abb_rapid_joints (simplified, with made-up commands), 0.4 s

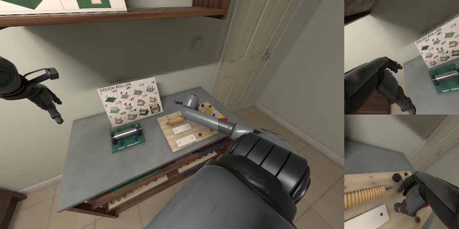R joints -10 56 -6 107 16 -82 88, 459 -536 132, 1 0 -100, 36 -93 1, 30, tips 17 23 124, 26 70 124, 6 70 124, -13 40 66. L joints 92 57 -67 92 -107 79 -124, 604 58 430, 0 0 -100, -100 0 0, 96, tips 17 13 122, 29 -106 123, 6 -107 125, -18 -107 121. Torso joints 756. Base. Head -41 45. Camera 111 -54 713, 53 -46 -71, -66 -75 0
T_ROB_R: MoveAbsJ [-10.2,56.0,-6.1,107.5,15.7,-82.3,88.1], v10, fine, tool0;
T_ROB_R: g_MoveTo 30.3;
T_ROB_R: Set_thumb [16.9,23.4,123.6];
T_ROB_R: Set_index [25.7,70.3,124.3];
T_ROB_R: Set_middle [5.6,70.0,124.4];
T_ROB_R: Set_ring [-13.1,40.3,66.2];
T_ROB_L: MoveAbsJ [92.0,57.5,-66.9,92.0,-107.3,79.1,-124.0], v10, fine, tool0;
T_ROB_L: g_MoveTo 96.0;
T_ROB_L: Set_thumb [16.8,12.6,122.0];
T_ROB_L: Set_index [29.1,-106.0,123.5];
T_ROB_L: Set_middle [5.6,-106.9,124.6];
T_ROB_L: Set_ring [-18.0,-107.0,121.0];
Set_torso [755.9];
Set_base [0.0,0.0,0.0];
Set_head [-41.3,45.4];

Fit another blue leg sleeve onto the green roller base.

T_ROB_R: MoveAbsJ [-11.8,57.5,0.7,94.6,19.4,-79.9,90.6], v300, fine, tool0;
T_ROB_R: g_MoveTo 30.7;
T_ROB_R: Set_thumb [17.0,23.2,123.6];
T_ROB_R: Set_index [25.3,70.4,124.3];
T_ROB_R: Set_middle [5.6,70.2,124.9];
T_ROB_R: Set_ring [-13.3,40.2,65.7];
T_ROB_L: MoveAbsJ [92.1,57.4,-66.9,92.0,-107.3,79.1,-124.0], v10, fine, tool0;
Set_head [-41.2,45.5];
